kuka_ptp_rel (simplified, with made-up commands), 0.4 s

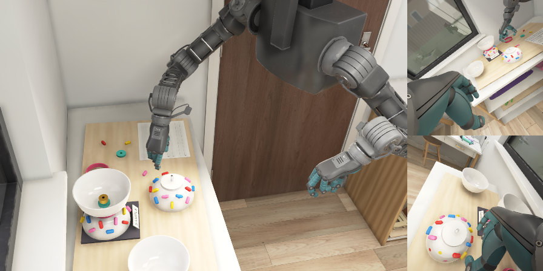R joints 37 25 -47 99 39 -81 10, 525 -72 164, -16 -13 -98, 77 60 -21, 40, tips 15 9 115, 15 85 116, 6 43 74, -10 40 66. L joints -36 39 56 139 79 -87 -18, 310 425 313, 0 0 -100, -91 42 0, 40, tips 15 -19 125, 23 -74 125, 6 -74 125, -10 -40 66. Torso joints 457. Base. Camera 1119 884 1183, -49 -60 -63, -80 60 4

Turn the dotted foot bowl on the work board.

R: PTP_REL {A1 -3.09, A2 0.19, A3 -1.23, A4 -0.81, A5 6.63, A6 13.46, A7 -16.89}
L: PTP_REL {A1 0.06, A2 0.09, A3 -0.04, A4 -0.07, A5 -0.01, A6 0.03, A7 0.02}
L: GRIP(39.8)
